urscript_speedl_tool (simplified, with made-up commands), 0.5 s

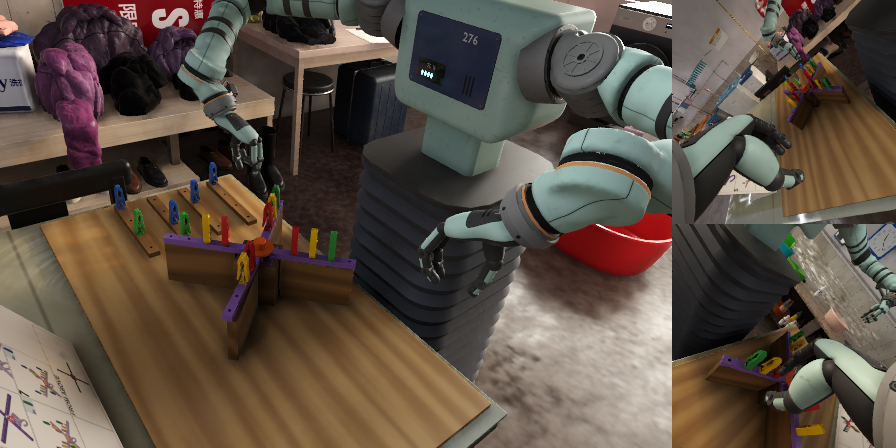R -136 490 914, 3 100 -3, 82 -4 -57, 15, tips 13 20 104, 13 59 105, 5 36 62. L 174 363 447, 0 100 1, 85 1 -53, 31, tips 12 -18 104, 18 -61 105, 4 -62 105. Base. Camera 703, 5 55 83, 100 -9 0

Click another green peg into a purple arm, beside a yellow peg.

right: speedl(in_tool([-0.081, -0.120, 0.015, 0.03, -0.03, 1.13]), a=5)
right: rq_move(207)
right: set_thumb([0.000, 0.000, 0.000])
right: set_index([0.000, 0.000, 0.000])
right: set_middle([0.000, 0.000, 0.000])
left: speedl(in_tool([0.000, 0.000, 0.000, 0.00, 0.00, 0.00]), a=5)
left: rq_move(157)
left: set_thumb([0.000, 0.000, 0.000])
left: set_index([0.000, 0.000, 0.000])
left: set_middle([0.000, 0.000, 0.000])
set_base([0.000, 0.000, 0.000])
